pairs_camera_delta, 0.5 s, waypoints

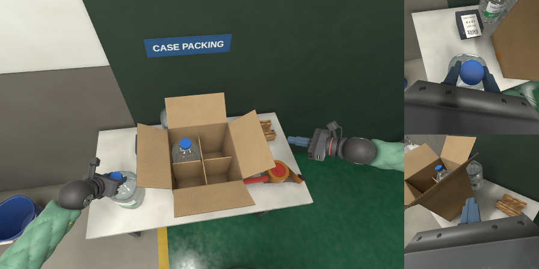R 343 21 799, -77 -15 62, 52 -72 47, 0. L -327 166 801, 16 -4 99, 95 28 -15, 47. Camera 1014, 3 -53 -85

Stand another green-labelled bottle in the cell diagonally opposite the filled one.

R: position x=+0 y=+0 z=+1 | L: position x=+1 y=-33 z=-56 rotation rx=+0.0 ry=-0.3 rz=+0.1 grip=-10
